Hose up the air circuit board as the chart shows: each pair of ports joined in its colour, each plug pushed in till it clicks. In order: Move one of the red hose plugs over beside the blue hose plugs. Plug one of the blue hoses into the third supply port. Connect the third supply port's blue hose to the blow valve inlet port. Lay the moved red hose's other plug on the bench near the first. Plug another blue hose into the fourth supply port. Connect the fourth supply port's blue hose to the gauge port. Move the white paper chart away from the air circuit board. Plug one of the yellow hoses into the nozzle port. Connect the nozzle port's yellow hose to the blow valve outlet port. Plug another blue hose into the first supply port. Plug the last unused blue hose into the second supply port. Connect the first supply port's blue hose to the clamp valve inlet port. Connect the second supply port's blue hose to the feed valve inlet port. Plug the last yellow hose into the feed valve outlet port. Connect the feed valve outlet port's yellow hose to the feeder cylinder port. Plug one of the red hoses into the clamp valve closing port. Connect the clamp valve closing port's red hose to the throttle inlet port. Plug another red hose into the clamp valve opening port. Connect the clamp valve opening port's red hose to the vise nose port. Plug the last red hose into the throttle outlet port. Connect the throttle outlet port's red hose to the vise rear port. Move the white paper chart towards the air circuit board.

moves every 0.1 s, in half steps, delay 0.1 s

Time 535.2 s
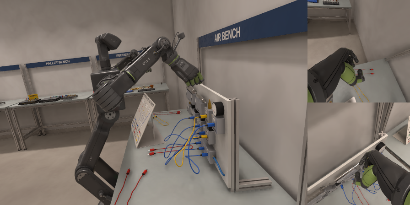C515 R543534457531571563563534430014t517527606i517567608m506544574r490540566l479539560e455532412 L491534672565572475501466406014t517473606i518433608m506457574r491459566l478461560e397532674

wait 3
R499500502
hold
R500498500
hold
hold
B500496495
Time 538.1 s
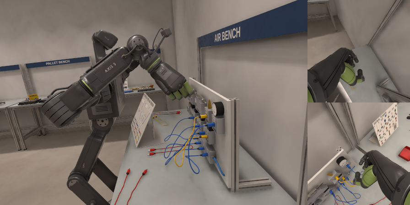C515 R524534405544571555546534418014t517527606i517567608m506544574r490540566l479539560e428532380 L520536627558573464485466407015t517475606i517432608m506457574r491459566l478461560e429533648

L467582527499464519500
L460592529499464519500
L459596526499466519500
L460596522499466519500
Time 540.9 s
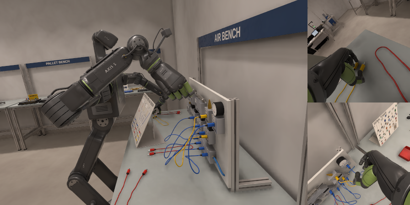C515 R524535405544571555546534418014t517527606i517567608m506544574r490540566l479539560e428532380 L491632647495600508598506480017t517476606i517431608m506457574r491459566l478461560e457545643

L493524517500498496500
L498522506500498496500
L500516500
L499510497501498498500
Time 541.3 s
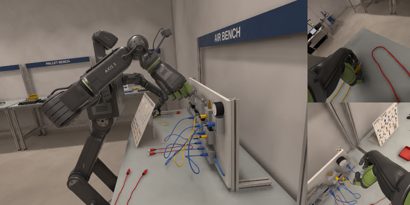C515 R524534405544571555546534418014t517527606i517567608m506544574r490540566l479539560e428532380 L490638650498600507598503481017t517476606i517431608m506457574r491459566l478461560e458546642

L500504496505488498500
L503500493507476499500
L503498493507474499500
L502498494509478499500
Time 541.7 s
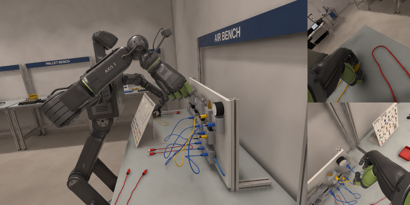C515 R524534405544571555546534418014t517527606i517567608m506544574r490540566l479539560e428532380 L491639649498599511600503493017t517476606i517431608m506457574r491459566l478461560e459547642

L500498494508480501500
L500498494506482500500
L500498494506482500500
L500498496506482500500
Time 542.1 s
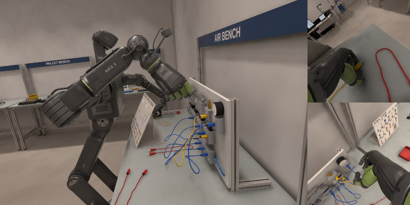C515 R524535405544571555546534418014t517527606i517567608m506544574r490540566l479539560e428532380 L491639648496599516600503507017t517476606i517430608m506457574r491459566l478461560e461548641

L500500496506482500500i500500499
L500500496508480501500
L500500496508476501500
L500500496508474501500
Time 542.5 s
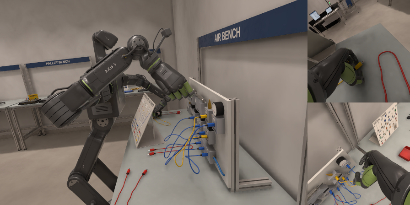C515 R524535405544571555546534418014t517527606i517567608m506544574r490540566l479539560e428532380 L491639647492598520597503522017t517476606i517431607m506457574r491459566l478461560e462549640

L499502497506482500500
L498504499
Lt501500501
Li500500501
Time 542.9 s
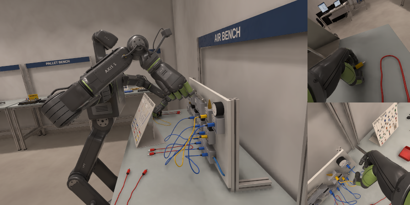C515 R524535405544571555546534418014t517527606i517567608m506544574r490540566l479539560e428532380 L492639647490597522594503533017t517476606i517431607m506457574r491459566l478461560e463550639

hold
hold
Lt500500501
Lt500495501i500505500
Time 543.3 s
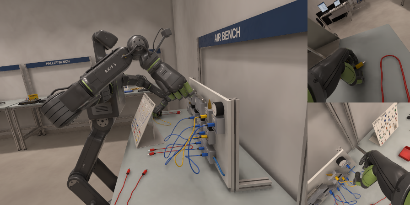C515 R524535405544571555546534418014t517527606i517567608m506544574r490540566l479539560e428532380 L492639647490597522594502533017t517476606i517430608m506457574r491459566l478461560e463550639

L497504501
L496506500t500496500i500505500
L496506500t500498500i501505500
Li501505500
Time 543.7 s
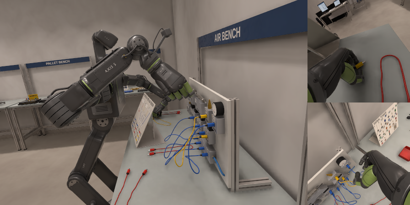C515 R524535405544571555546534418014t517527606i517567608m506544574r490540566l479539560e428532380 L492639647490597522594502533011t518472606i517435608m506457574r491459566l478461560e463550639

Lt500498501i501506500
Lt500497501i501506500
L496498500t499496501i500506500
L496492500t499496501i500506500
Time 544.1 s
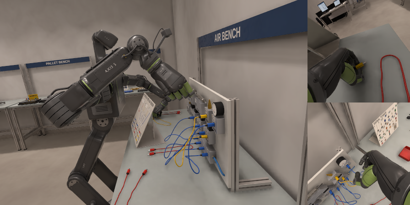C515 R524535405544571555546534418014t517527606i517567608m506544574r490540566l479539560e428532380 L492639647490597522594502533006t518470606i519442609m506457574r491459566l478461560e463550639

L497482503t500497498i501504497l500500499
L499474502t502488493i503512491m500500497r500500498l501499498
L498470499t503481488i504518485r499500497l501500497
L498472499t502484491i503514490m500500497l501499497
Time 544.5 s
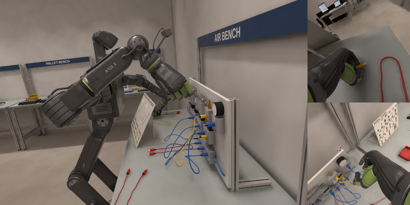C515 R524534405544571555546534418014t517527606i517567608m506544574r490540566l479539560e428532380 L491635647490597522594503533002t518467606i519445607m506457573r491459565l479461559e461548641

L498482499t500490495i502510495m500500497r500500497
L499492502t499493496i501508496m500500497r500500497l501500497
Lm500500497l500500498
Lt500493495m500500497r500500497l500500498
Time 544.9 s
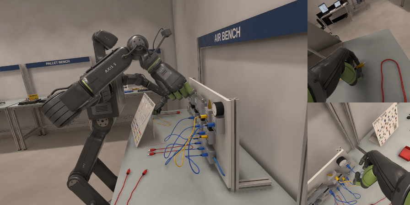C515 R524534405544571555546534418014t517527606i517567608m506544574r490540566l479539560e428532380 L491632647490597522594503533001t518466606i519444608m506457569r490459561l479461555e460547641

L499496497t500494496i501507496m500500497l500500498
L508482486502510501500t500496497i501506497m500500497r500499497l500499498
L522464473503522499500t500498497i501505497m500500497l500499498
L539450454503538497500t500499498i501504498r500499498
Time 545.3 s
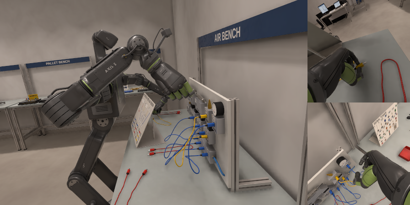C515 R524534405544571555546534418014t517527606i517567608m506544574r490540566l479539560e428532380 L493630645491597523596503528001t518466606i518443608m506457565r490459558l479460553e461546641

L554442440507550494500m500499498r500499498l500499499
L564450431507554490500t500500499i501504498l500499499
L568462431504554486500r499499499e537484483
L570470432501554483500t499500499i500503499m500499500e538484481
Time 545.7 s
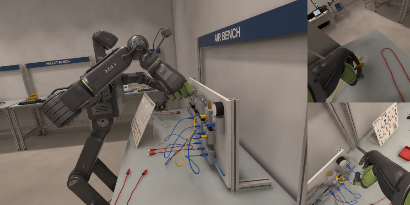C515 R524535405544571555546534418014t517527606i517567608m506544574r490540566l479539560e428532380 L506619632506596528600496492003t518467606i519443608m506456563r490458556l478459551e467543638

L568476431500554480500m500500501r500499501
L565480428497554481500r500500501l501500501
L562482426494554482500t500499499m500500502
L555480426492554484500r500500501
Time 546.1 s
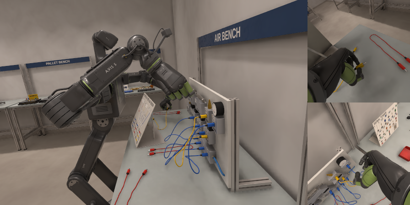C515 R524535405544571555546534418014t517527606i517567608m506544574r490540566l479539560e429532380 L521614617529593521587484453003t518468606i518443608m506456564r490457557l478458552e475541634

L550478423492554484500
L543476423491554485500r500500501l500501501
L537474418490556487500
L527470416489556489500m500501501
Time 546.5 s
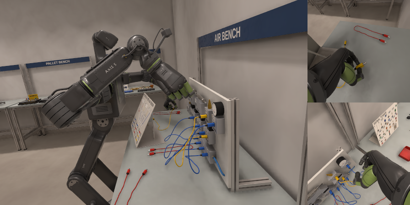C515 R524535405544571555546534418014t517527606i517567608m506544574r490540566l479539560e428532380 L533609599543590501559472425003t518468606i518443608m506455565r490458558l478459552e479539631

L522466412489556489500e516484487
L517462409489554491500e520478483
R497498501 L512460405490554492500
L508460404490550492500
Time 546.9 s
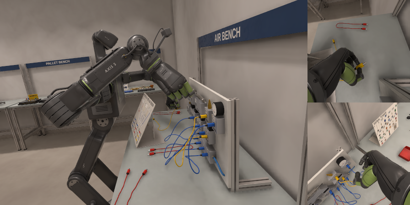C515 R524535405544571555546534418014t517527606i517567608m506544574r490540566l479539560e428532380 L538602578545586476522463410003t518468606i518443608m506456566r490458558l478459553e484536627

L506458403490548492500
L504458404492544494500
L504458404490538493500
L503458401490532493500
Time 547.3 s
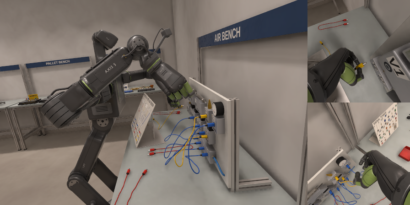C515 R524535405544571555546534418014t517527606i517567608m506544574r490540566l479539560e428532380 L539593556538582457488458410003t518468606i518443608m506456566r490458558l478459553e490533621

L501460400490528493500
L499466400490522493500e539482443
L497470399489518495500e539486438
L494474396491512496500
